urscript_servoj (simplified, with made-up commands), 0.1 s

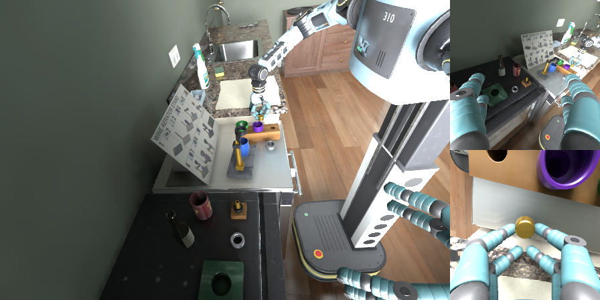R joints 34 68 -65 105 62 -69 28, 387 -330 65, 0 -1 -100, 98 18 0, 23, tips 18 -19 131, 19 20 131, -19 9 128, -19 -11 129. L joints -35 42 71 106 -57 93 -144, 323 465 400, 64 -68 -36, -69 -71 11, 112, tips 19 66 131, 19 -66 131, -19 -66 131, -19 66 131. Torso joints 869. Base. Camera 470 578 677, 11 -73 -67, -99 -1 -15
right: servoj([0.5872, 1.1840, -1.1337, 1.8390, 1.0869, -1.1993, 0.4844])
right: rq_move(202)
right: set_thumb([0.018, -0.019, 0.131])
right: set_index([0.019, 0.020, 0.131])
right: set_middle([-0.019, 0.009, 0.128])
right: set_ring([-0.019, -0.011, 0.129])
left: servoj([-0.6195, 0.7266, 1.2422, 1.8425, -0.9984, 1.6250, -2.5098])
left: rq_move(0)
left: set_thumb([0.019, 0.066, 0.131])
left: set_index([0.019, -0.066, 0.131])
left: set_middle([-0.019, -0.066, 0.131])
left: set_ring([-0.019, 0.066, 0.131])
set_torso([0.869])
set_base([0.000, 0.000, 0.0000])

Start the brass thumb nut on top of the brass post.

right: servoj([0.6914, 1.1863, -1.1163, 1.9500, 1.1365, -1.3393, 0.1298])
right: rq_move(237)
right: set_thumb([0.018, -0.011, 0.129])
right: set_index([0.019, 0.007, 0.127])
right: set_middle([-0.019, 0.006, 0.127])
right: set_ring([-0.019, -0.008, 0.128])
left: servoj([-0.6192, 0.7278, 1.2409, 1.8413, -0.9989, 1.6244, -2.5099])
